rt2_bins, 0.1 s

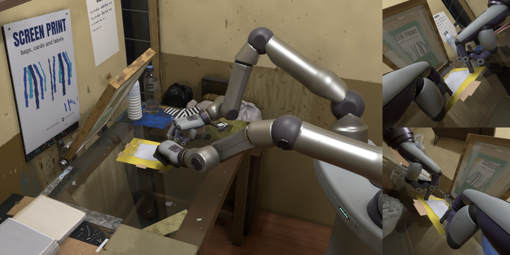R 608 -375 12, 50 9 -86, 85 16 51, 0, tips 24 49 88, 22 52 137, 5 36 98, -11 31 89. L 657 -281 13, 30 -40 -87, -52 69 -50, 0, tips 24 -49 88, 22 -51 137, 5 -36 99, -11 -31 88. Camera 734 866 895, -13 -83 -54, -99 16 0

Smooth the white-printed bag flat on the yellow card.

0 128 128 128 128 128 128 255 128 128 128 128 128 128 128 128 128 128 128 128 129 129 128 128 128 128 255 128 128 128 128 128 128 128 128 128 128 128 128
